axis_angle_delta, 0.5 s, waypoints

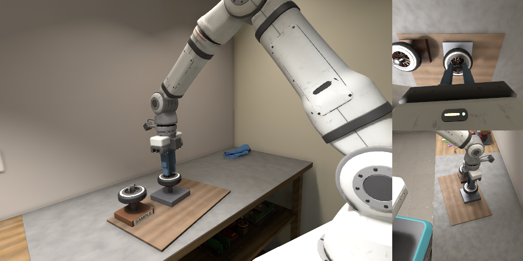R 550 194 106, -1 0 -100, 53 -85 0, 22. Camera -98 412 362, 88 -44 -18, -45 -89 -4

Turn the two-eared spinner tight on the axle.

position: 0.0 0.0 0.2; rotation: 0.01 0.00 1.00 46.4; gripper: 4.2
